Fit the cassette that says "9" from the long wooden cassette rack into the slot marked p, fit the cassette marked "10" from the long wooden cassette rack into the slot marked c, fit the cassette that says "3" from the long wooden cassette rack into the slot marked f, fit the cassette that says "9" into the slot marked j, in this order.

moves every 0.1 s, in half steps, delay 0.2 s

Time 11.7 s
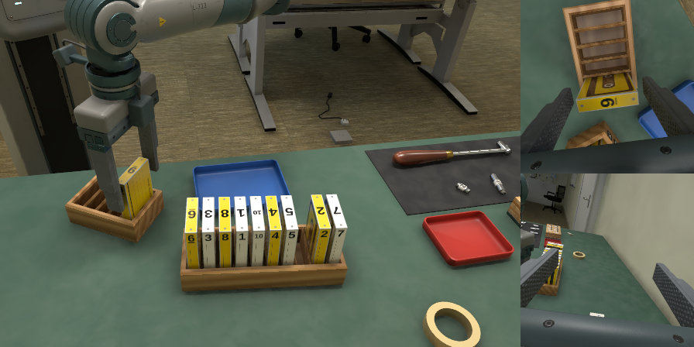C539 R403558332599507488489487401128e294611386 L456617387500600500533500594094e506554455

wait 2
L501462504e501472498
L504428501
L528404489500492500500
L558410478500484500500
L593438461500476500500
L615468452500472500500
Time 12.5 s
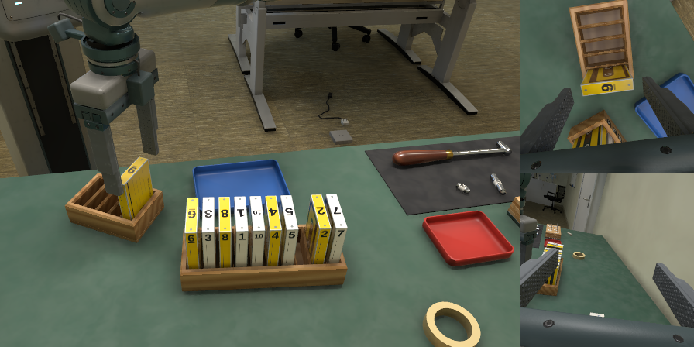C539 R403558332599507488489487401128e294611386 L458606386500600500531500595094e506548455

L628490446500470500500
L632496445498470499500
L632498445498470499500e487488485
L630500446498470499500e473486475
L620506449499470498500e463490469
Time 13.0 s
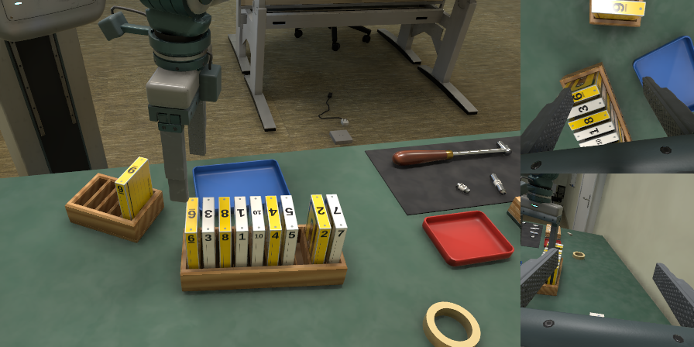C539 R403558332599507488489487401128e294611386 L483601375499600501511499599094e507543456

L604512456499474498500e456496465
L569512473
L534506488497492497500
hold
hold
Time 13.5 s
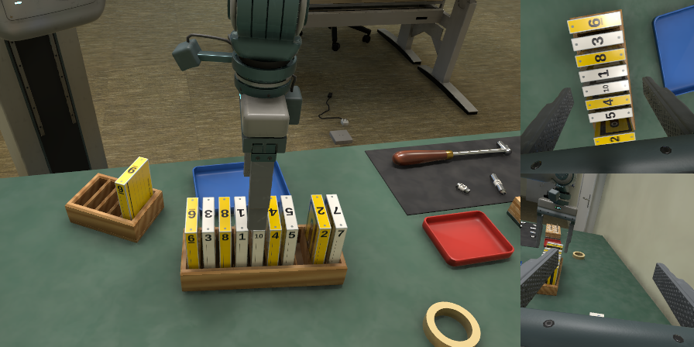C539 R403558332599507488489487401128e294611386 L505603365499600501493499600094e501541450

hold
hold
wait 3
L497498505
hold
hold
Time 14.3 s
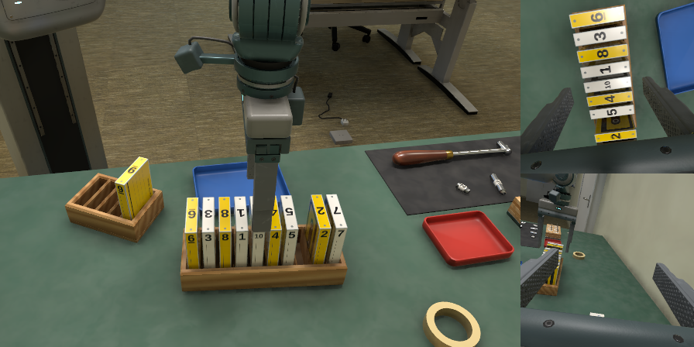C539 R403558332599507488489487401128e294611386 L505603365500600500493500600094e501541450

hold
L501516504
L501534504
L499552504
L499560504
L499558502
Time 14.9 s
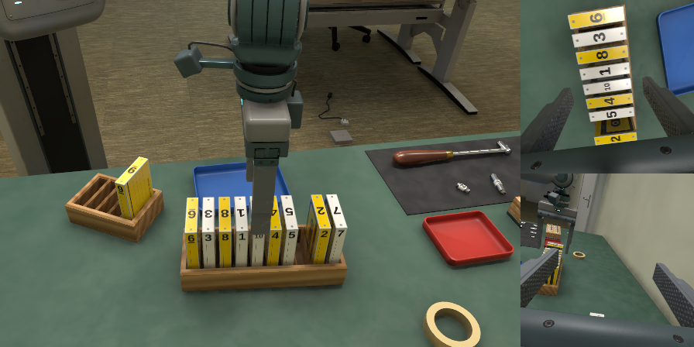C539 R403558332599507488489487401128e294611386 L505606365500600500493500600094e502544451

L501550504
L499532502
hold
hold
hold
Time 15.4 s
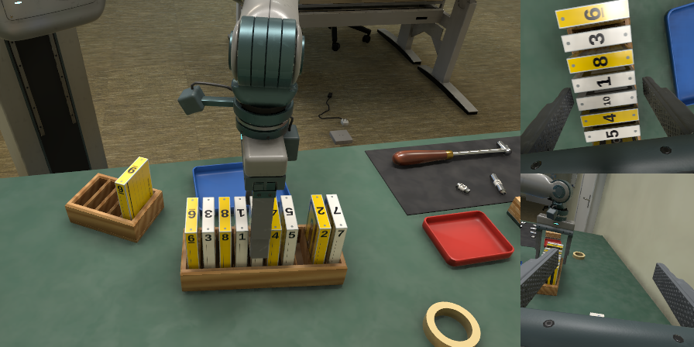C539 R403558332599507488489487401128e294611386 L505616365500600500493500600094e501549451

hold
L499498504500500500460
L499498504500500500460
L499498504500500500460
L501498504500500500490
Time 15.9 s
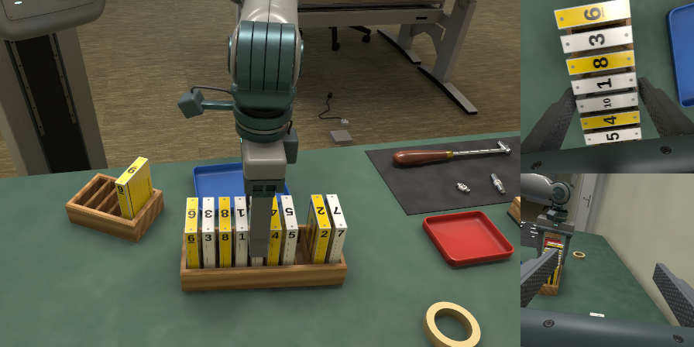C539 R403558332599507488489487401128e294611386 L505617365500600500493500600069e501550451

L501482504500500500490
L501454502500500500490
L499418502e496448495
L499392502
L499380504
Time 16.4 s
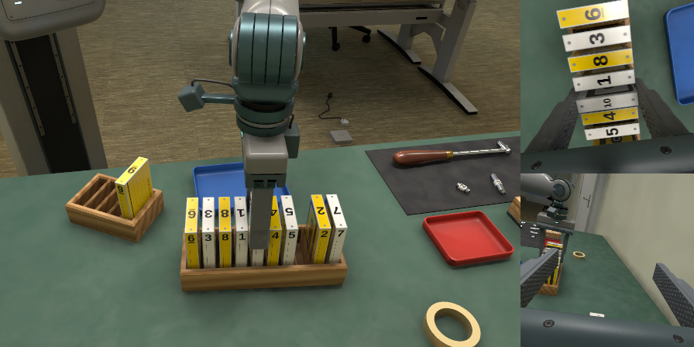C539 R403558332599507488489487401128e294611386 L505613365500600500493500600069e501549451

L499378504
L506390505
L518406505
L540430507
L564456510
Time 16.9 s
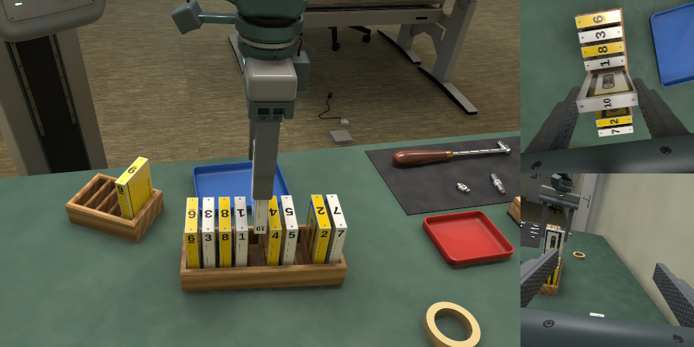C539 R403558332599507488489487401128e294611386 L505590365500600500493500600069e501535450

L579484512
L578512510
L561524509
hold
L514508506
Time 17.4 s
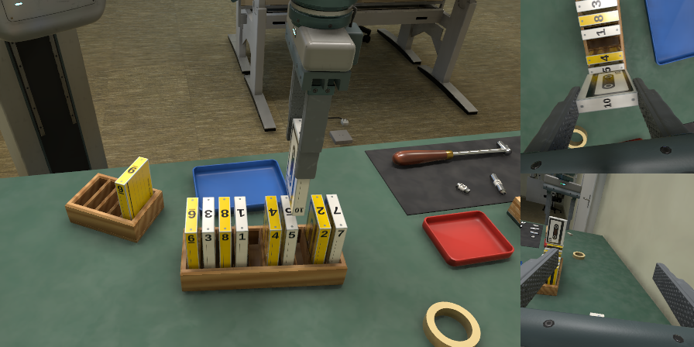C539 R403558332599507488489487401128e294611386 L520585366499600500493500600069e496530447

hold
hold
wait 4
L498498507
hold
hold
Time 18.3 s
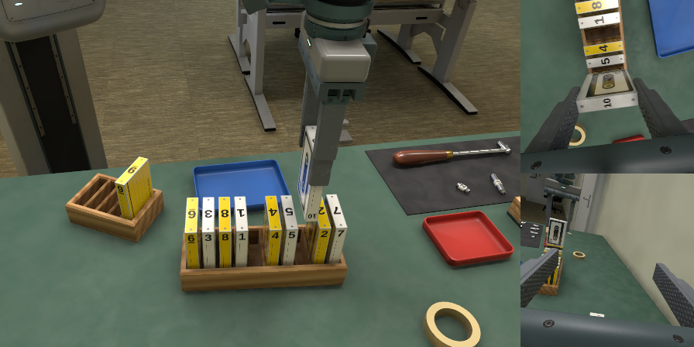C539 R403558332599507488489487401128e294611386 L522586366500600500493500600069e496530447

hold
L497524505
L497554505
L497586505
L497600505e509554501
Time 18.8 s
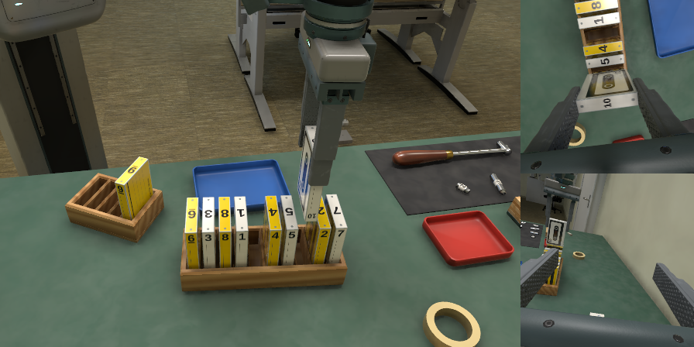C539 R403558332599507488489487401128e294611386 L522587366500600500493500600069e497531448

L497590503
L497570505
L499546504
L500538506
L499536504
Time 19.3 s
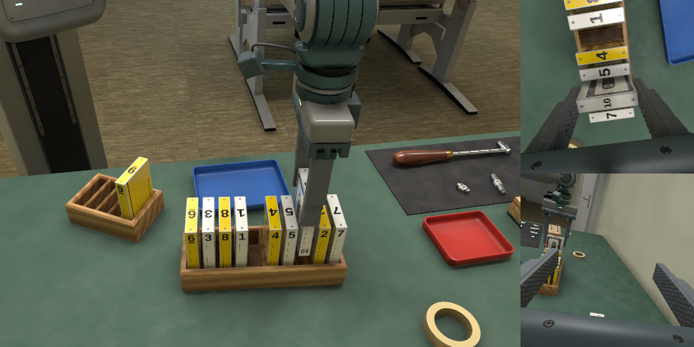C539 R403558332599507488489487401128e294611386 L521606366500600500493500600069e500542449

L499538504
L499538504
L499532504
L499520504
hold
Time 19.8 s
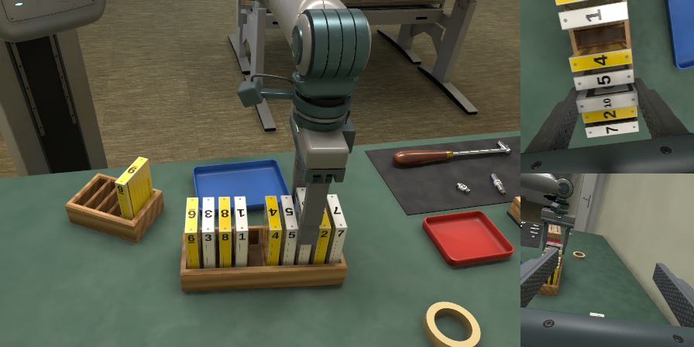C539 R403558332599507488489487401128e294611386 L522614366500600500493500600069e500546449

hold
hold
L499498504500500500525
hold
hold
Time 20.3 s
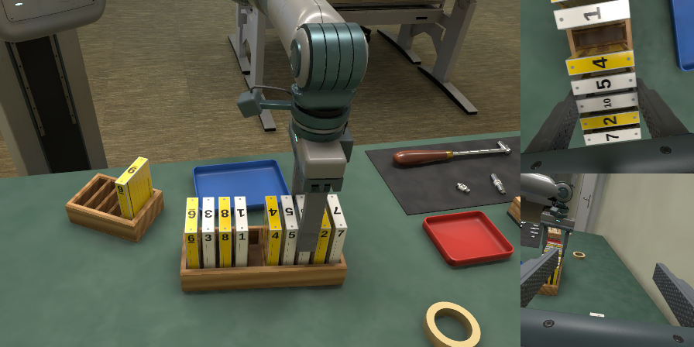C539 R403558332599507488489487401128e294611386 L522617366500600500493500600069e500548449

hold
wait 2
L499468504
L495436504
L478410503
L454408501
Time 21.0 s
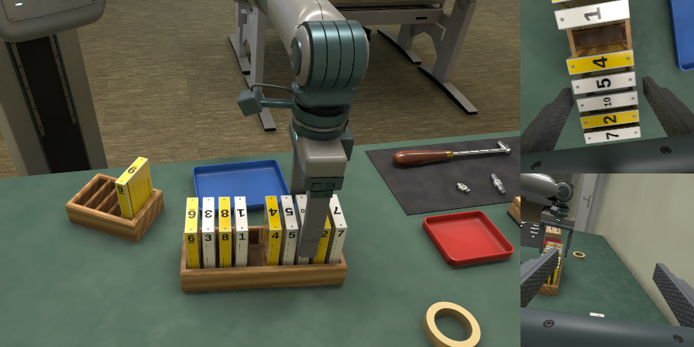C539 R403558332599507488489487401128e294611386 L522615366500600500493500600094e500548449

L422432499
L396462496e498482501
L377486496
L375496496
L384506498
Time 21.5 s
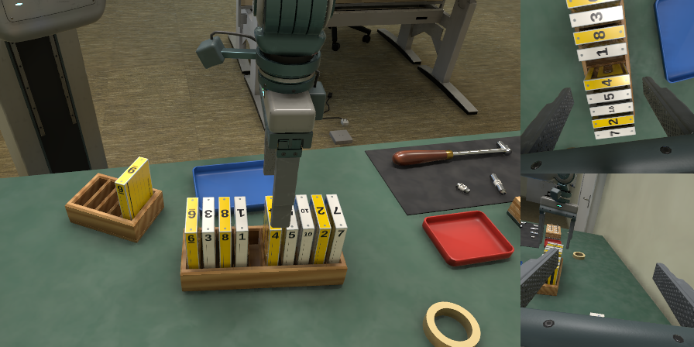C539 R403558332599507488489487401128e294611386 L508601365500600500493500600094e501540450

L403512498
L435512499
hold
L490500503
hold
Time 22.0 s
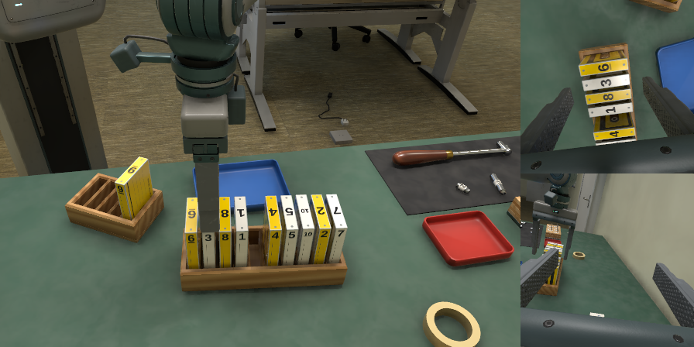C539 R403558332599507488489487401128e294611385 L488603364500600500493500600094e499542449

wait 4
L501496502
L502496501
hold
L501498502
hold
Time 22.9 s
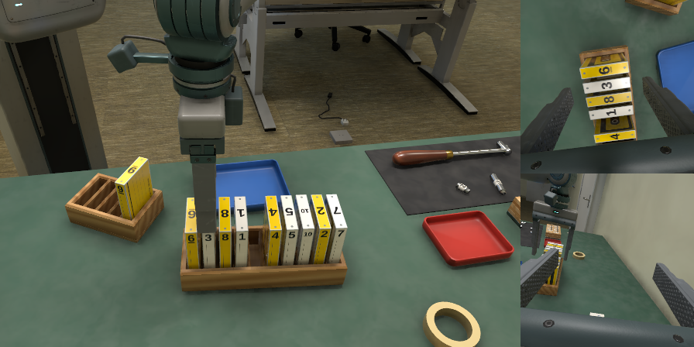C539 R403558332599507488489487401128e294611385 L487602364500600500493500600094e499542448

hold
L499516504
L499534504
L501554504
L501560502
L499558502
L499550502
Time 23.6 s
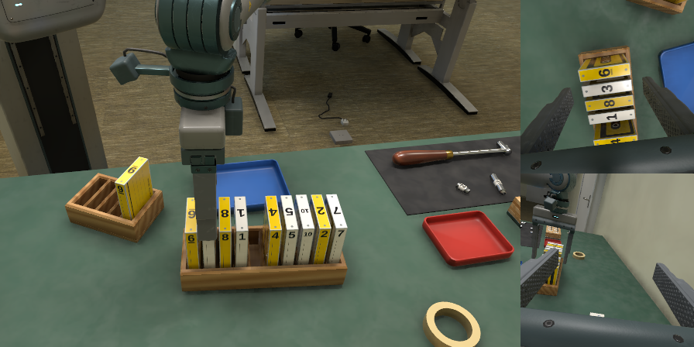C539 R403558332599507488489487401128e294611385 L488609364500600500493500600094e499547448

L499532504
hold
hold
hold
hold
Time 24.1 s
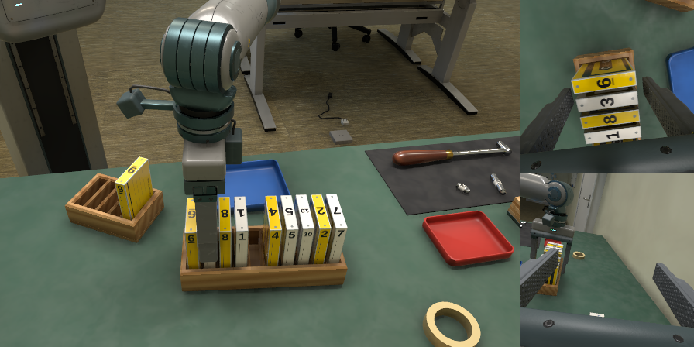C539 R403558332599507488489487401128e294611385 L488617364500600500493500600094e499551449

L499498502498498501460
L499498502498498501460
L501498502500500500460
L501498502500500500490
L501482502499500498490e494486494
L499454502499500498490e497468497
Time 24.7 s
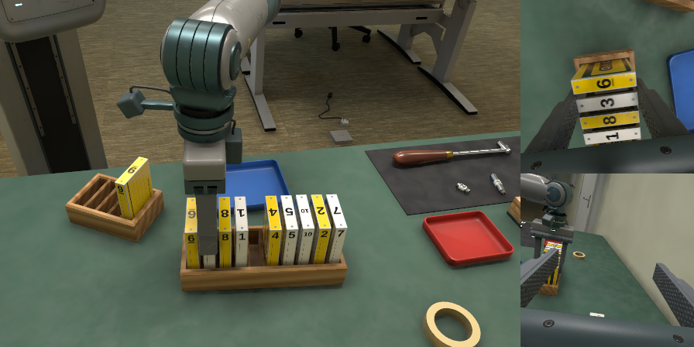C539 R403558332599507488489487401128e294611385 L487617364500600500492500600069e499551449

L499420504
L499394504
L501380504
L501378502
L506390505
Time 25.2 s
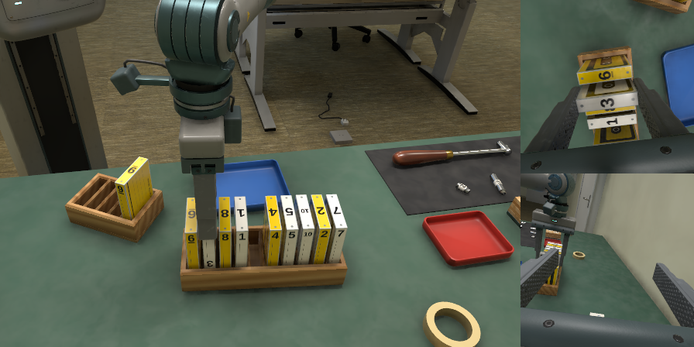C539 R403558332599507488489487401128e294611386 L487604364501600500492500600069e499541448

L518406505
L540430507e491454499
L565456507e497468503
L578486510e504486507
L580512509
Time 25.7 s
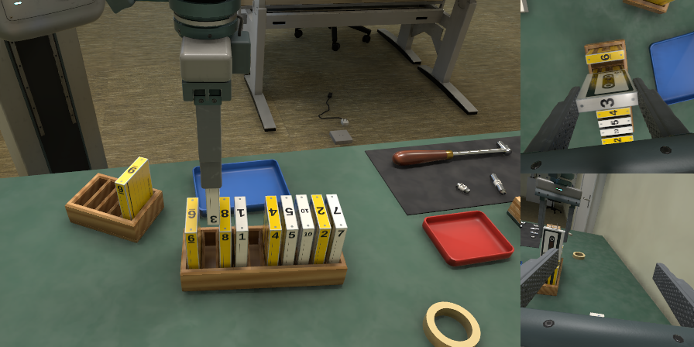C539 R403558332599507488489487401128e294611386 L490585364500600500492500600069e498532448

L561524509
L538518507
hold
hold
hold
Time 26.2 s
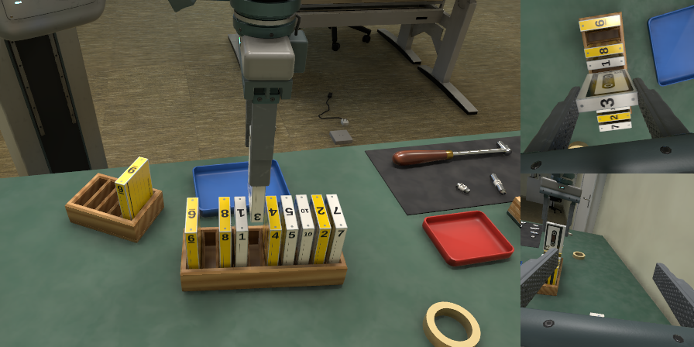C539 R403558332599507488489487401128e294611386 L505586365500600500492500600069e500531450

hold
L499526502
L499554502499500502500
L497588503
L499600504
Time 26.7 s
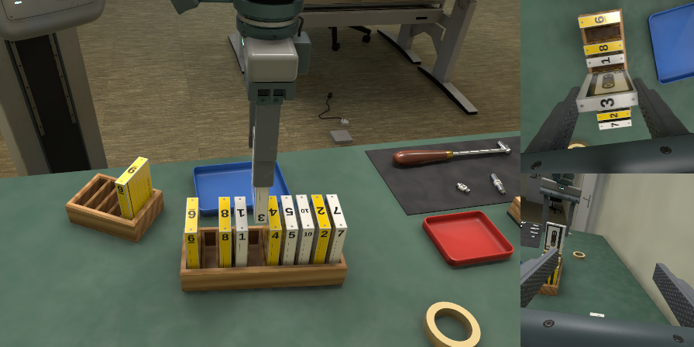C539 R403558332599507488489487401128e294611386 L505588365500600500492500600069e500534450

L499592504
L499570504
L499548502
L499536504e494518495
L499534502e494512495
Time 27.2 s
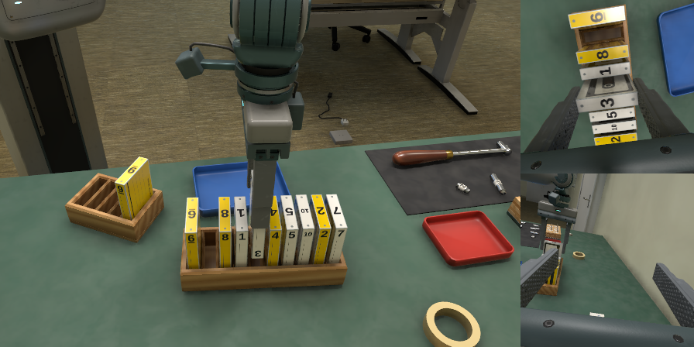C539 R403558332599507488489487401128e294611386 L505607365499600500492500600069e502545451

L499538504e494520495
L499538504e494522495
L501532502
L499520504
L499508504
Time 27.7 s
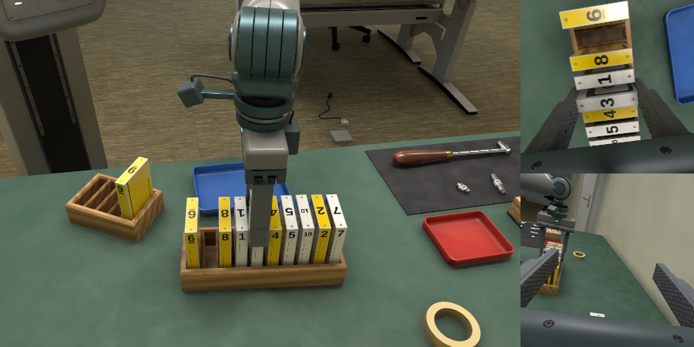C539 R403558332599507488489487401128e294611386 L505615365499600500492500600069e502548451

hold
hold
L501500502500500500525
hold
hold
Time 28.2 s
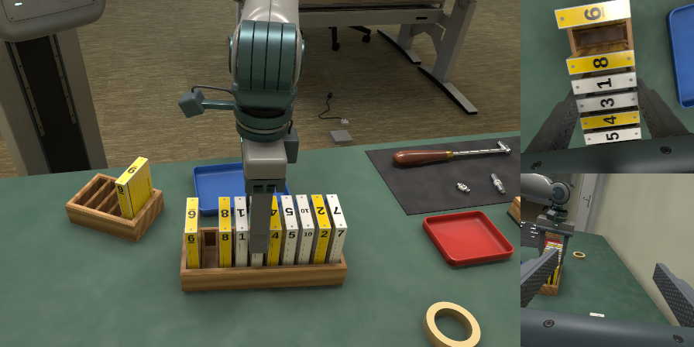C539 R403558332599507488489487401128e294611386 L505617365499600500492500600069e502549451

hold
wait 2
L499460504
L495426506
L472402517500506500500
L440410531500514500500
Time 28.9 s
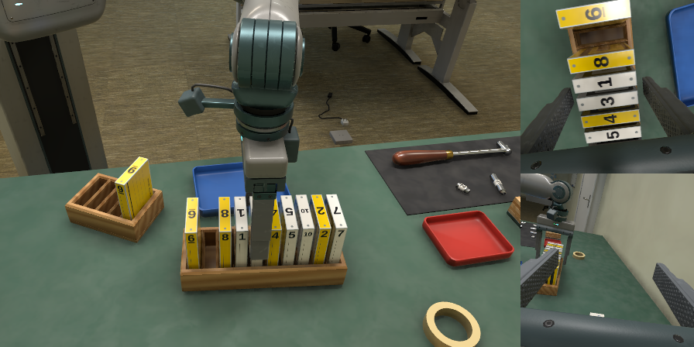C539 R403558332599507488489487401128e294611386 L505615365499600500492500600094e501549451

L409438544500524500500
L385468556500528500500e526492523
L374488561500530500500e520500519
L367496564502532501500
L367500565502532501500
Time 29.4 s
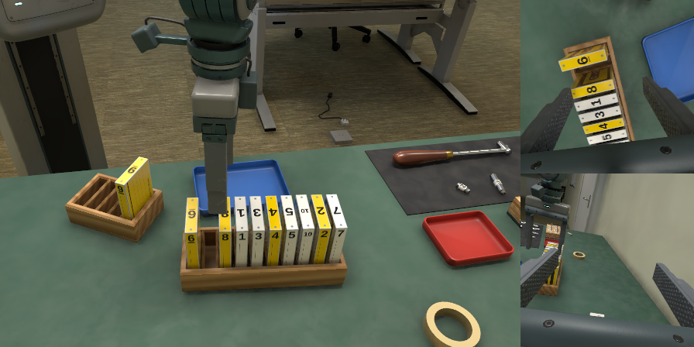C539 R403558332599507488489487401128e294611386 L486600373501600499508501600094e508542456

L367502564502532501500
L378508558501528502500
L394514551501526502500
L429512536
hold
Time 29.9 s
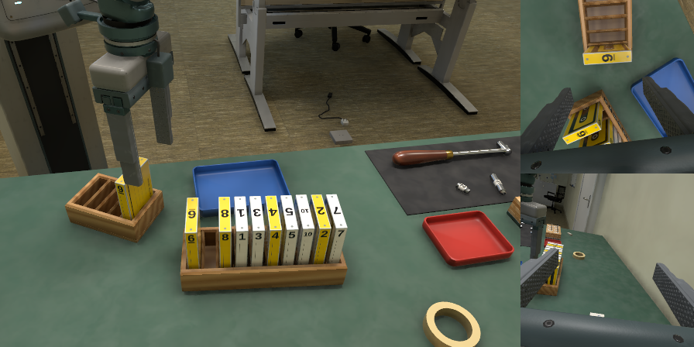C539 R403558332599507488489487401128e294611386 L460601385501600499529501596094e507544456

L488502508
hold
hold
hold
L499516502501502502500e497504497
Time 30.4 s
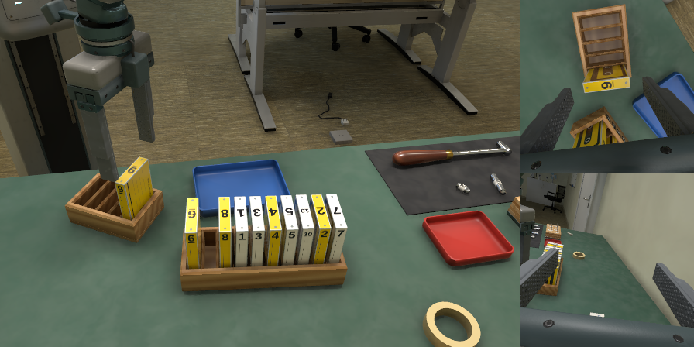C539 R403558332599507488489487401128e294611386 L456602387500600499532501595094e507545455

L499534502
L501554502
L501560502
L501558502500500500500
L501550502
L499534502
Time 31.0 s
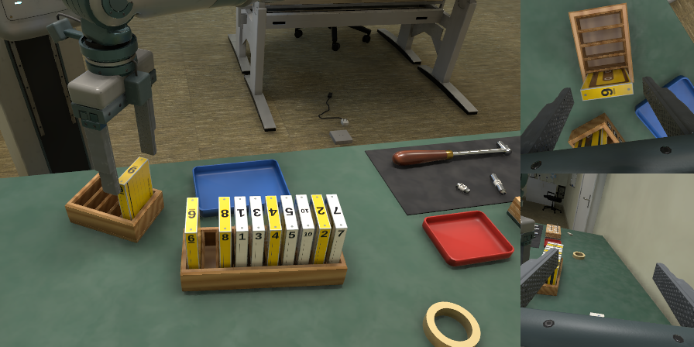C539 R403558332599507488489487401128e294611386 L456611387499600500533500594094e506551455

hold
hold
hold
hold
L501498504500500500460
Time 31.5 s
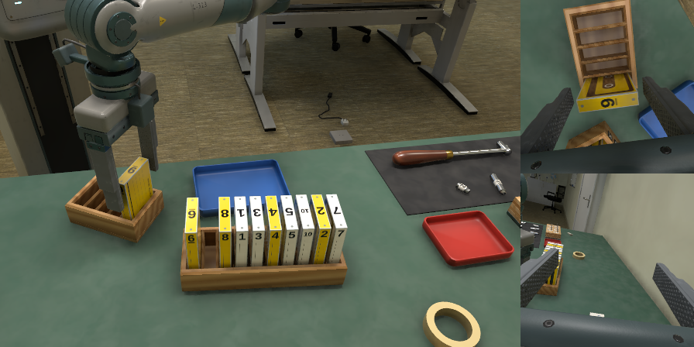C539 R403558332599507488489487401128e294611386 L456617387500600500533500594094e506554456

L501498504500500500460
L501498504500500500460
L499498502500500500490
L499482502500500500490
L499452502500500500490
L502426501
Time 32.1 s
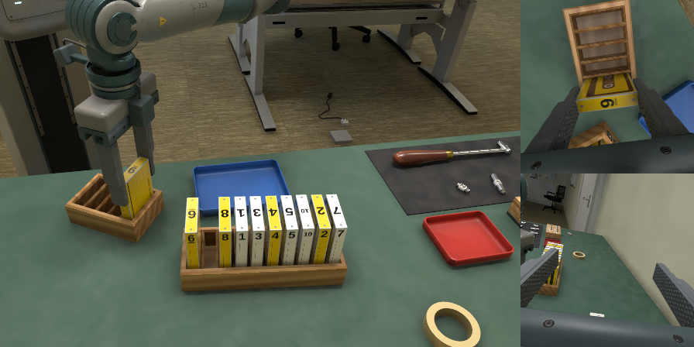C539 R403558332599507488489487401128e294611386 L456617387499600500533500594069e506554456

L506412498500496500500
L515412493500492500500
L526416484500486500500
L540422473500482500500
L555422462499476498500e492444494
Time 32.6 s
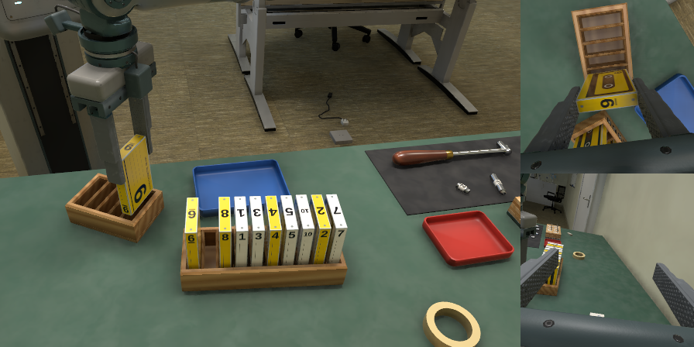C539 R403558332599507488489487401128e294611386 L457604386499600500532500595069e506546455

L568424454499472498500
L577424445499470498500
L586438440500470500500
L595456434498470499500
L591482437498472499500
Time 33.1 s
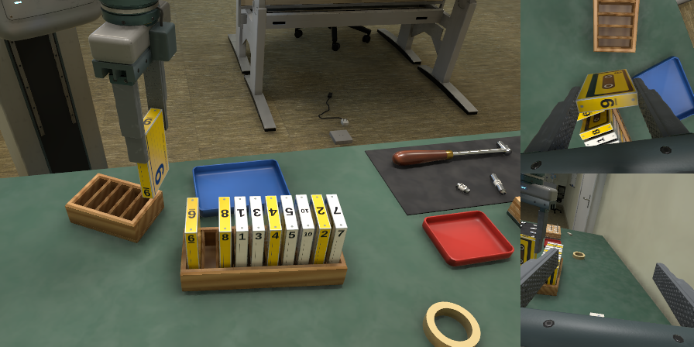C539 R403558332599507488489487401128e294611386 L468588378499600501515499599069e504535453

L582510446497474497500
L558524464497480497500
L534520481
hold
hold
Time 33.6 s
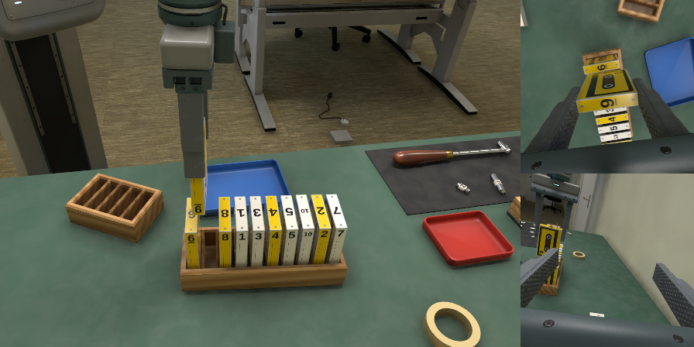C539 R403558332599507488489487401128e294611386 L486585365499600501495499600069e498532448

L501498504500500500500
hold
hold
L499526502
L497554503e498532494
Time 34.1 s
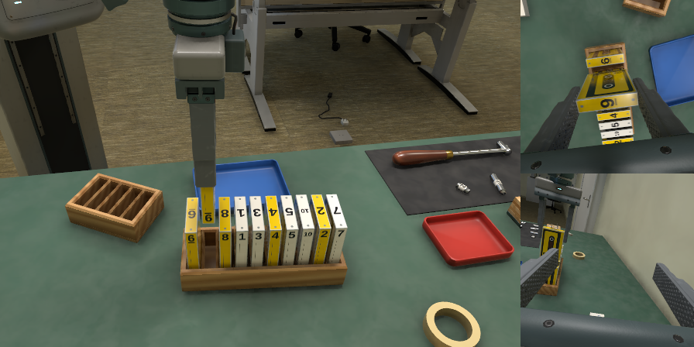C539 R403558332599507488489487401128e294611386 L488586364500600500493500600069e498532448

L497588503e501550496
Re501504496 L499600502e502556499
L499592504500498500500e499554496
L499570504e498544499
L499550504e497530497
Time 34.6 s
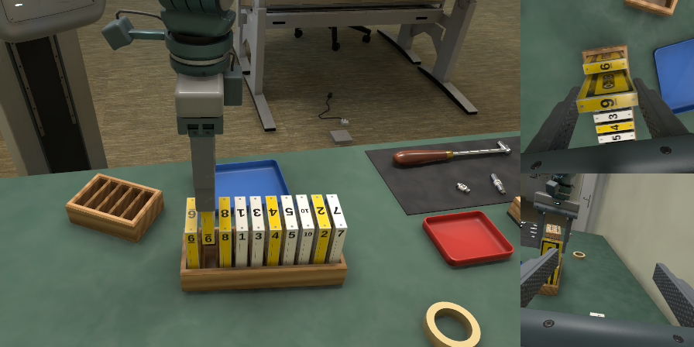C539 R403558332599507488489487401128e294611385 L487598364500600500493500600069e498539448

Re501502498 L499538504
L501536502
L501536502
L499538504
L499534504
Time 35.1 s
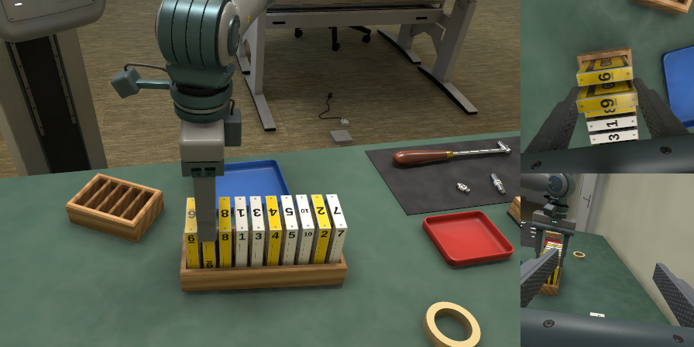C539 R403558332599507488489487401128e294611386 L487611364500600500492500600069e499546448

L499520502
hold
hold
hold
L499500504500500500525
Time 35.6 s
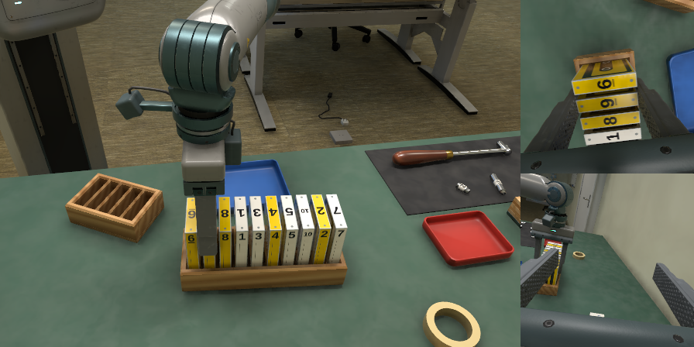C539 R403558332599507488489487401128e294611386 L487617364500600500492500600069e499549448

hold
hold
hold
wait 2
L501468502
L501440502498500501500
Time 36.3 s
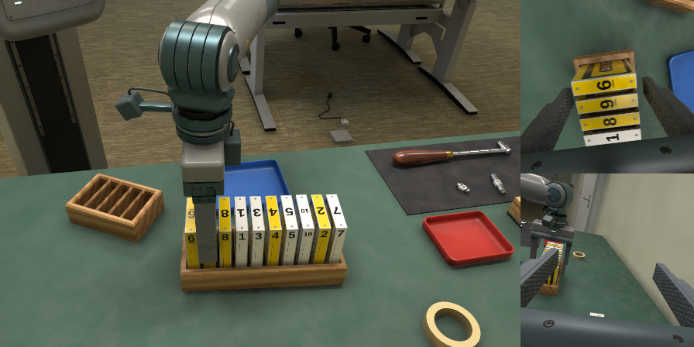C539 R403558332599507488489487401128e294611386 L487617364500600500492500600094e499550449

L499410504489500497500
L499402509479500494500
L496404520470500490500
L492410534463500488500
L484422551459500488500
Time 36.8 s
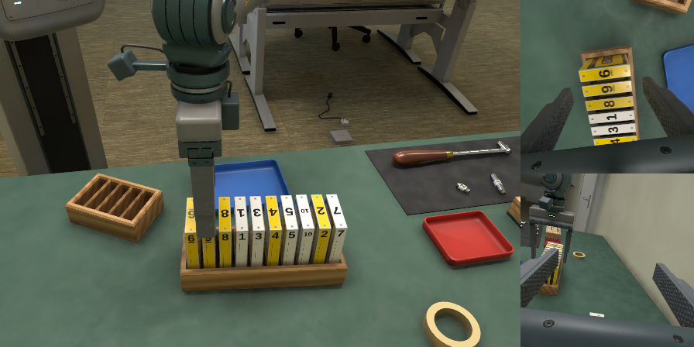C539 R403558332599507488489487401128e294611386 L487601365503599491492510599094e505542454

L481430562456500486500e577478589
L477440568459500488500
L478448565461502489500
L483464547473502494500
hold
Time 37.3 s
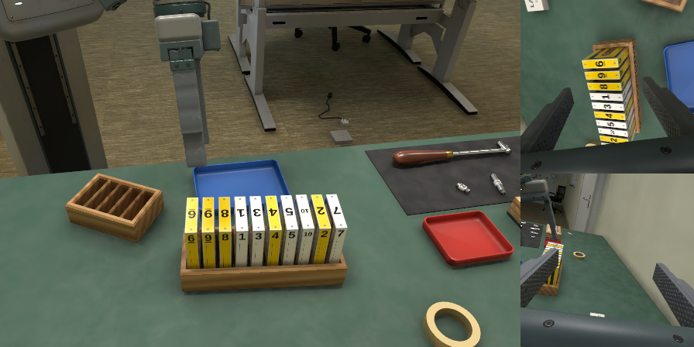C539 R403558332599507488489487401128e294611386 L483587376513591461495540591094e521538473

hold
L499500502
hold
hold
hold
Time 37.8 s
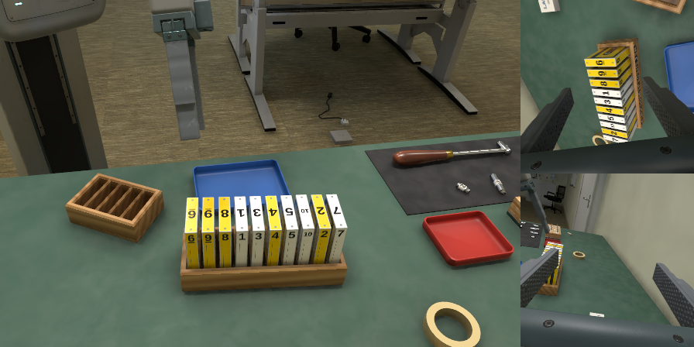C539 R403558332599507488489487401128e294611386 L482585379514588455496546589094e524538476

hold
hold
hold
hold
hold
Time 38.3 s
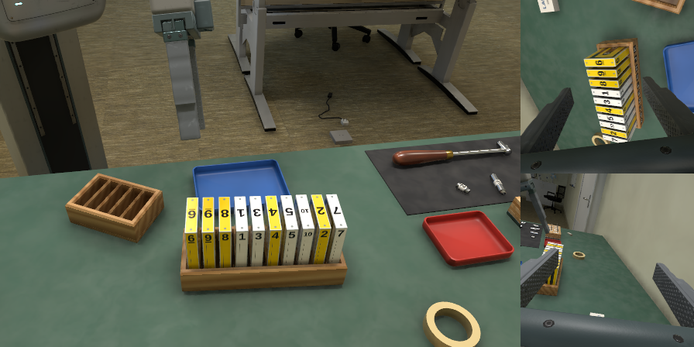C539 R403558332599507488489487401128e294611386 L482585379514588455496546589094e524538476

hold
hold
hold
hold
hold
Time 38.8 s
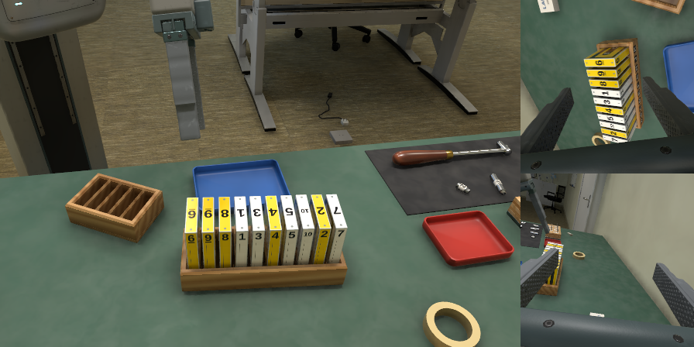C539 R403558332599507488489487401128e294611386 L482585379514588455496546589094e524538476

done
